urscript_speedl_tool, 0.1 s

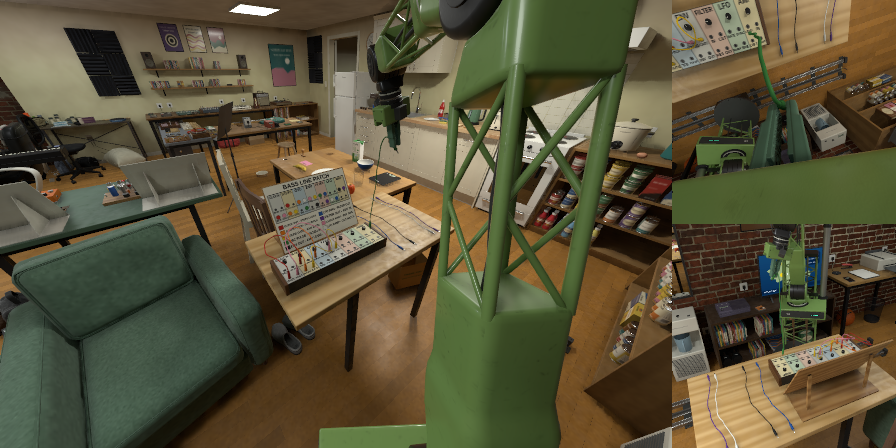R 198 214 758, 25 97 5, 79 -24 57, 9. Base. Head -2 35. Camera 1493, 0 57 82, 100 0 0

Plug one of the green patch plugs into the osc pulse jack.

speedl(in_tool([-0.017, 0.092, 0.029, 0.00, 0.00, 0.00]), a=5)
rq_move(255)
set_base([-0.043, 0.055, 0.04])
set_head([0.00, 0.00])
